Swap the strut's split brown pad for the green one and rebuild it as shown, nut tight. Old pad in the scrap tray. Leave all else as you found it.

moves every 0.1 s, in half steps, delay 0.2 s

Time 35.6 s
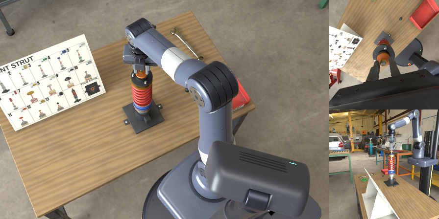C566 R495796417500600500595500468028e539700356

R500500500500616500500
R500500500500616500500
R502500499501614502500
R502498499501614502500
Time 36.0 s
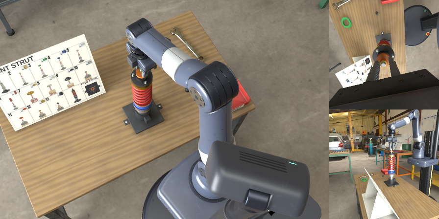C566 R495796417500600500536500407028e539700356

R502498499498616501500
R500500500498618501500
R502500499501618502500
R502500499501614502500
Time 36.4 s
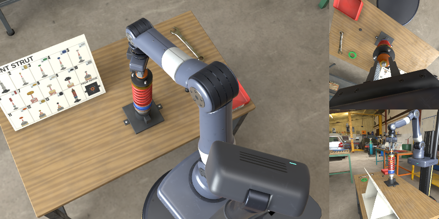C566 R495796417500600499452499412028e539700356

R502498499500616500500
R500498500500618500500
R500500500500618500500
R502500499501618502500
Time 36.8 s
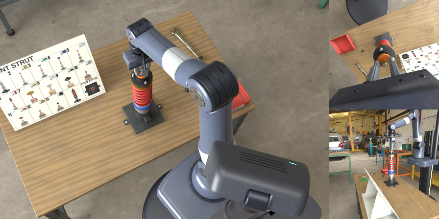C566 R495796417500600500400500490028e539700356

R502500499501616502500
R502498499501616502500
R502498499500614500500
R502498499500614500500
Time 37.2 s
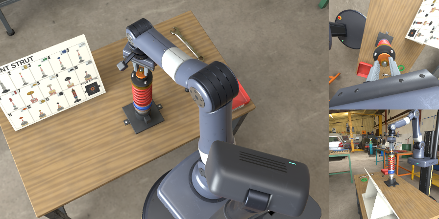C566 R495796417500600500422500563028e539700356

R502500499501614502500
R502500499501610502500
R502500499500568500500
R500498500500524500500
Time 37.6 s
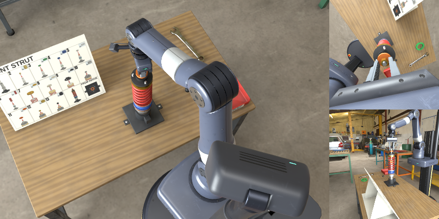C566 R495796417500600500496500600028e539700356

hold
hold
R502500499500500500472
hold
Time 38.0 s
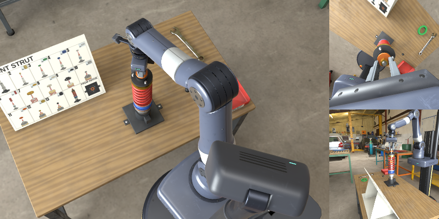C566 R495796418500600500517500599028e539700356

hold
hold
R501500498500492500500
R501500498500452500500
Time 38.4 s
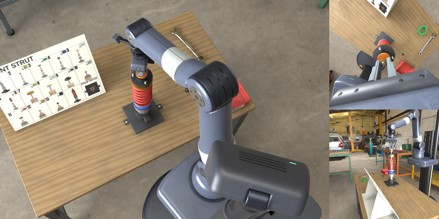C566 R495796418500600500517500599018e539700356

R501500498500408500500
R501500498500386500500
R501500496500382500500
R501500496499384498500
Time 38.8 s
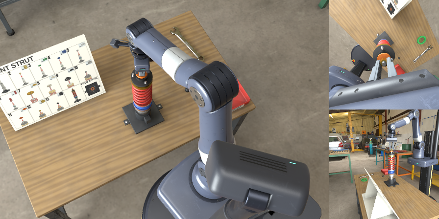C566 R495796418500600500461500592018e539700356

R501500496499384498500
R501500496500380500500
R503500495500384500500
R503500495500384500500
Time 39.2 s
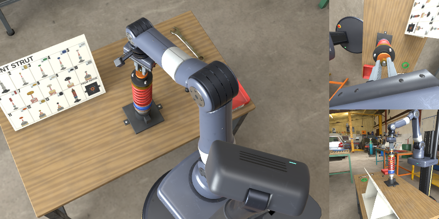C566 R495796418500600500408500540018e539700356

R503500495499382498500
R503500495499384498500
R503500495499382498500
R503500495499382498500
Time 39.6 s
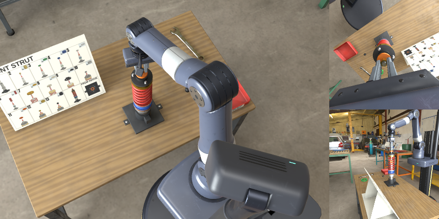C566 R495796418499600500416500446018e539700356

R503500495499382498500
R503500495499384498500
R505500496501382498500
R505500496501382498500
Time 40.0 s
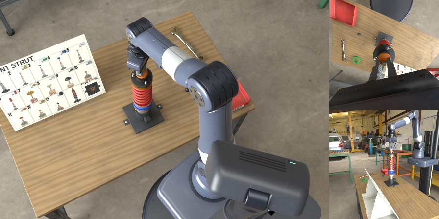C566 R495796418499600500477499403018e539700356

R505500496501382498500
R503500497501384498500
R503500497501382498500
R503500497501384498500
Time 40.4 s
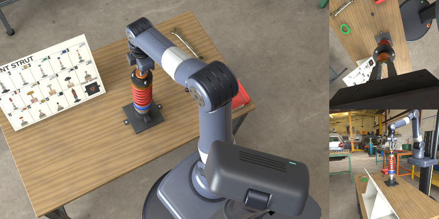C566 R495796418500600500560500420018e539700356

R503500497501384498500
R503500497502384499500
R503500497500392500510
R503500497499434498500
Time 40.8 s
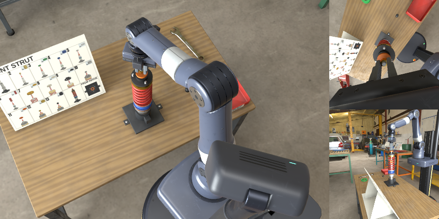C566 R495796418500600500600500495018e539700356

R503500497502476499500
R500498500
hold
R502498501500500500500
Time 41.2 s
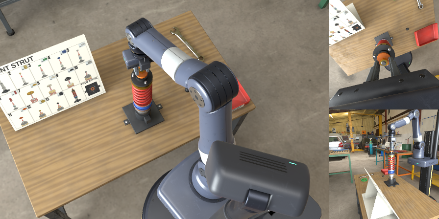C566 R495796417500600500594500535028e539700355

R502500499
hold
hold
R502498499500548500500
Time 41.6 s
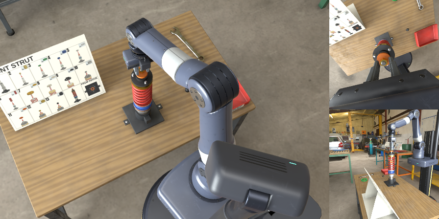C566 R495796417500600500594500535028e539700356

R502498499500596500500
R502500499500614500500
R502500499501616502500
R502498499501618502500
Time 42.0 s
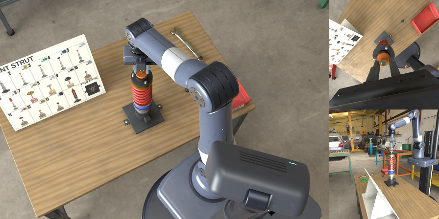C566 R495796417501600500595499468028e539700356

R502498499500614500500
R500500500498614501500
R500500500501616502500
R502500499501616502500
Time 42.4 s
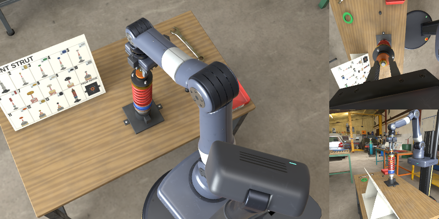C566 R495796417500600500547499412028e539700356

R502498499500614500500
R502498499498614501500
R500500500501616502500
R502500499500616500500
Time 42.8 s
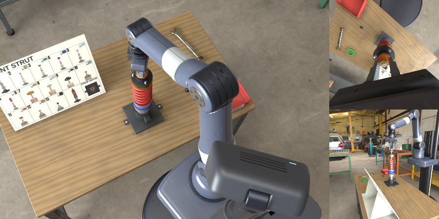C566 R495796417500600500452500412028e539700356

R502498499500614500500
R500500500501614502500
R499500498501614502500
R502498499501616502500
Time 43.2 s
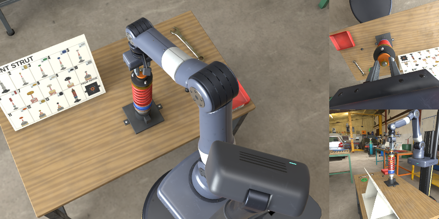C566 R495796417500600500405500469028e539700356

R502498499500614500500
R502500499498616501500
R500500500501616502500
R502498499501614502500
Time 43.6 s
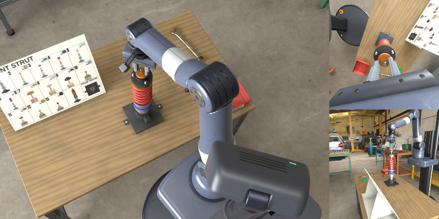C566 R495796417500600500416500554028e539700356

R502498499501614502500
R502500499500616500500
R502500499500608500500
R502500499500566500500
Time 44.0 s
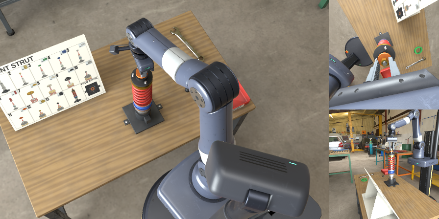C566 R495796417500600500487500599028e539700356

hold
hold
R500498500
R500498500500500500472
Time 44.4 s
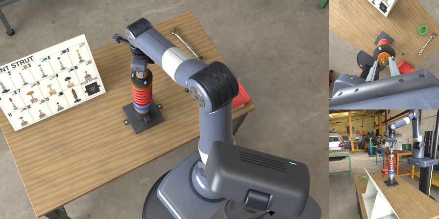C566 R495796417500600500517500599028e539700356

hold
hold
hold
R503500497501492502500
R503500497500452500500
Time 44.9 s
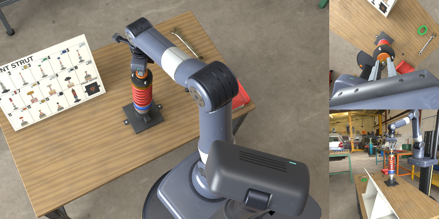C566 R495796418500600500517500599018e539700356

R503500497500408500500
R501500498500386500500
R501500498499382498500
R503500497499384498500
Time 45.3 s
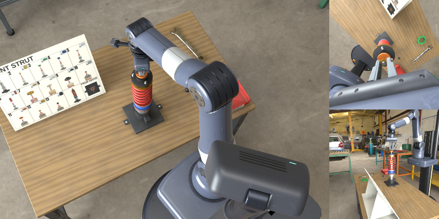C566 R495796418500600500461500592018e539700356

R503500495500380500500
R503500495500380500500
R503500495501380498500
R503500495501382498500
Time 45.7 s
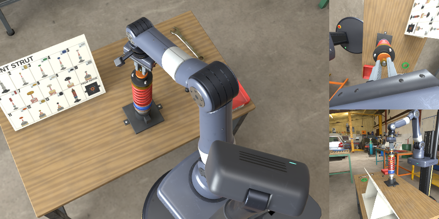C566 R495796418499600500408499540018e539700356

R503500495500384500500
R503500495499382498500
R503500495499382498500
R503500495499380498500
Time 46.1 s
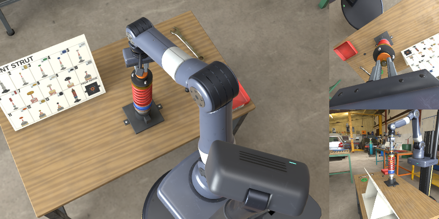C566 R495795418499600500411499455018e539700356

R503500495499382498500
R503500497499382498500
R503500497501382498500
R503500497501384498500
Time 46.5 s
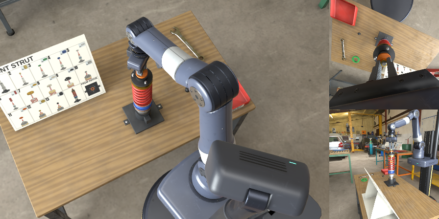C566 R495795418499600499490499401018e539700356

R503500497501384498500
R503500497501380498500
R503500497501382498500
R503500497501382498500
